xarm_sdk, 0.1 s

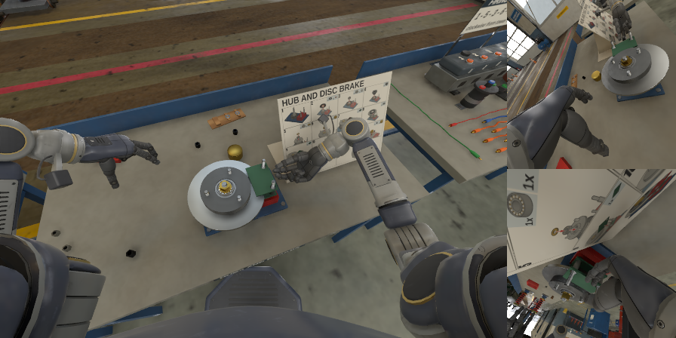R 435 -77 133, -29 96 1, -2 1 -100, 18, tips 15 31 124, 23 63 126, 6 64 125, -10 42 63, -22 39 56. L 380 309 209, 0 0 -100, -71 71 0, 96, tips 14 9 124, 23 -102 125, 7 -102 125, -10 -40 66, -22 -39 60. Base. Head 0 57. Camera 103 0 654, 54 0 -84, 0 -100 0
right.set_servo_cartesian([434.9, -77.3, 133.3, -89.3, 0.8, 16.8])
right.set_gripper_position(158)
right.move_thumb(15.3, 30.5, 124.2)
right.move_index(23.5, 63.0, 125.6)
right.move_middle(6.1, 63.7, 125.3)
right.move_ring(-9.9, 41.6, 62.9)
right.move_little(-21.7, 39.0, 56.1)
left.set_servo_cartesian([379.9, 309.1, 209.5, 180.0, 0.2, -135.0])
left.set_gripper_position(850)
left.move_thumb(14.4, 9.2, 123.9)
left.move_index(23.5, -102.0, 125.4)
left.move_middle(6.6, -102.1, 125.4)
left.move_ring(-9.9, -40.2, 66.3)
left.move_little(-21.6, -39.0, 59.6)
base.move(0.0, 0.0, 0.0)
head.move(0.1, 57.3)

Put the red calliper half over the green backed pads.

right.set_servo_cartesian([434.9, -77.8, 151.8, -89.2, 0.8, 16.9])
right.set_gripper_position(155)
right.move_thumb(15.4, 30.3, 124.3)
right.move_middle(6.1, 62.5, 125.3)
right.move_ring(-10.0, 40.9, 64.5)
right.move_little(-21.6, 39.4, 57.4)
left.set_servo_cartesian([380.0, 309.7, 208.9, 180.0, 0.2, -135.0])
left.move_thumb(14.5, 9.2, 124.4)
left.move_index(23.4, -101.8, 125.3)
left.move_middle(6.7, -102.0, 125.4)
left.move_ring(-10.0, -39.8, 66.1)
left.move_little(-20.9, -39.3, 58.9)
